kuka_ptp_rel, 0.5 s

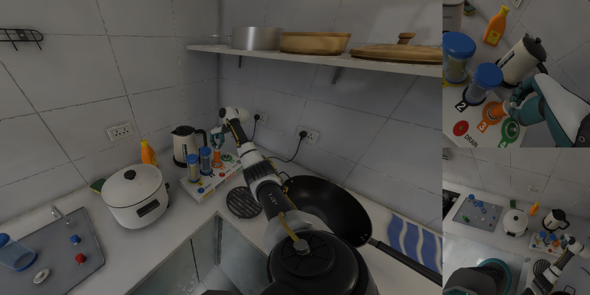R joints 51 43 60 51 -83 -34, 567 -550 982, 0 0 -100, 97 25 0, 8, tips 14 34 124, 23 57 124, 6 57 125, -10 43 56, -22 42 51. Torso joints 347. Base. Head -45 34. Camera 72 -68 1465, 57 -59 -58, -71 -71 2

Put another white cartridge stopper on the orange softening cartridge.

PTP_REL {A1 0.74, A2 0.15, A3 0.52, A4 -0.18, A5 -1.05, A6 0.49}
GRIP(25.3)
SET_thumb({thumb_x -3.2, thumb_y -23.5, thumb_z 4.1})
SET_index({index_x 1.0, index_y 19.9, index_z 3.2})
SET_middle({middle_x 0.5, middle_y 19.4, middle_z 1.8})
SET_ring({ring_x 0.1, ring_y -1.2, ring_z 2.0})
SET_little({little_x -0.4, little_y -1.0, little_z 1.1})
